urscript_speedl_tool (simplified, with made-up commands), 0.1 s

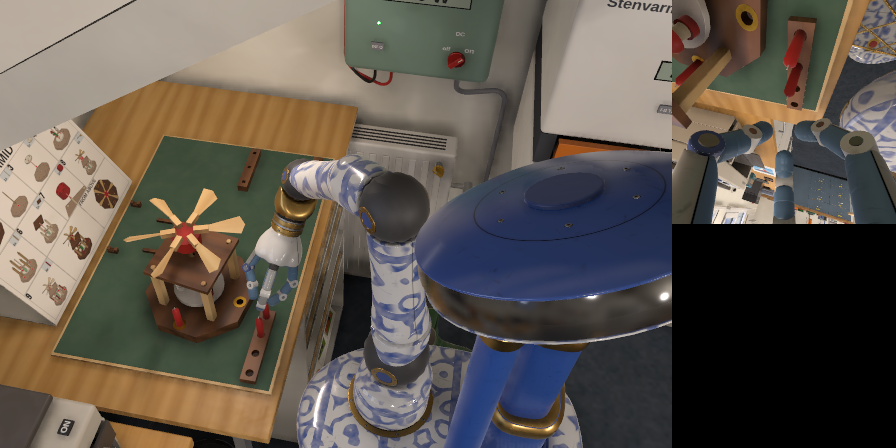R -138 1115 745, -32 83 -45, 80 -2 -60, 25, tips 0 -21 146, 18 10 146, -18 11 146. Base. Camera 2062, 0 77 64, 100 0 0

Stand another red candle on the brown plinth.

speedl(in_tool([0.087, -0.090, -0.009, -0.16, -0.33, 1.20]), a=5)
rq_move(210)
set_thumb([0.000, 0.000, 0.000])
set_index([0.000, 0.000, 0.000])
set_middle([0.000, 0.000, 0.000])
set_base([0.000, 0.000, 0.00])
